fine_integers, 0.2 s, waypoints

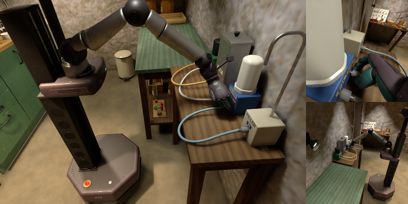R 756 -160 850, 46 1 -89, 2 -100 0, 16, tips 14 30 124, 24 60 125, 7 60 125, -10 43 56, -22 41 51. Base. Camera 434 -797 1402, -3 78 -62, 100 -2 -7
75590,-15977,84975,-30521,-280,-7363,1555,1428,2958,12388,2357,6025,12501,685,6001,12510,-987,4317,5574,-2173,4144,5111,0,0,0

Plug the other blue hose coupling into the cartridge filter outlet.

75096,-15990,84896,-30174,-447,-8579,2887,1412,2468,12416,2417,6792,12512,688,6852,12535,-987,4067,5824,-2123,3944,5311,20,2,8
